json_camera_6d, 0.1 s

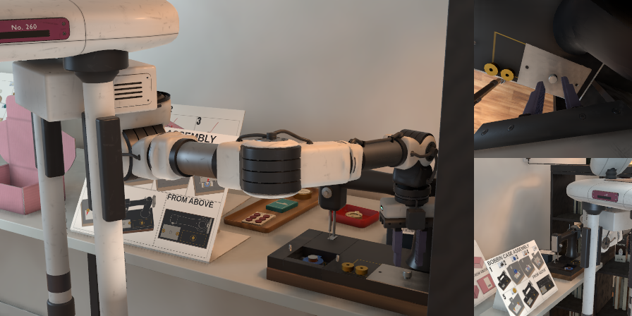R 334 197 1423, 1 97 26, 100 -2 3, 31. Base. Camera 1505, 0 -97 -26
{"arm": {"position": [0.334, 0.197, 1.423], "rotation": [-0.035, -0.257, 0.966, 0.999, -0.016, 0.032], "gripper": 0.031}, "base": [0.000, 0.000, 0.000]}

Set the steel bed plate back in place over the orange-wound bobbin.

{"arm": {"position": [0.334, 0.207, 1.425], "rotation": [-0.034, -0.256, 0.966, 0.999, -0.015, 0.032], "gripper": 0.031}, "base": [0.000, 0.000, 0.000]}
